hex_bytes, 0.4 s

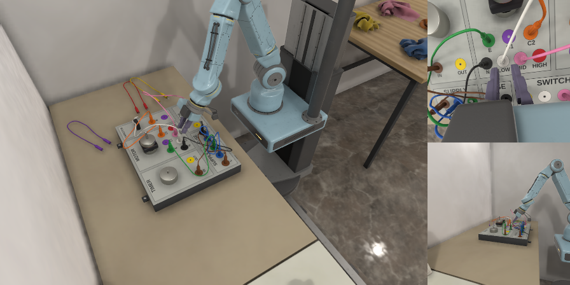R -122 814 799, -47 84 -28, -52 -1 85, 20. Base. Camera 918, -1 74 67, 100 2 0

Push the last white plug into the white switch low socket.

8E28816A689B73D71BAEE800800800
